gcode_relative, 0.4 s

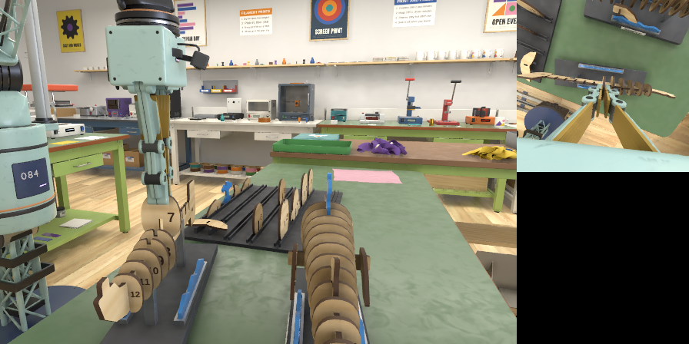R 885 -387 212, 0 0 -100, 27 -96 -1, 4. Camera 1202 -857 363, -29 93 -22, 95 30 0

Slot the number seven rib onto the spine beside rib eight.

G91 G1 X0.1 Y-0.1 Z-9.3 A0.0 B0.0 C0.0 S0.0
